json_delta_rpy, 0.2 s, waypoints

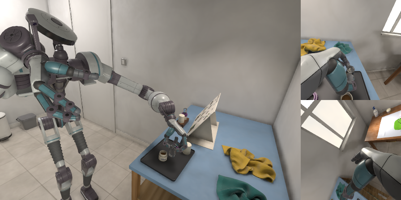R 725 -156 496, 63 70 -34, 55 -71 -43, 119, tips 21 -14 152, 30 130 154, 6 130 155. L 795 245 101, 15 -61 -78, -97 -23 -1, 12, tips 25 -35 133, 26 -79 135, 9 -56 79. Camera 1123 -333 640, -61 70 -37, 74 67 5

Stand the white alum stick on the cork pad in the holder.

{"right": {"position": {"x": -0.2, "y": 0.1, "z": 0.2}}, "left": {"position": {"x": -0.6, "y": 0.2, "z": -0.5}, "rotation": {"roll": -0.4, "pitch": 0.3, "yaw": -0.5}, "grip": 0.00, "thumb": {"thumb_x": -0.3, "thumb_y": -1.8, "thumb_z": -1.6}, "index": {"index_x": 0.9, "index_y": 6.3, "index_z": -2.4}, "middle": {"middle_x": 0.0, "middle_y": -0.1, "middle_z": 0.0}}}
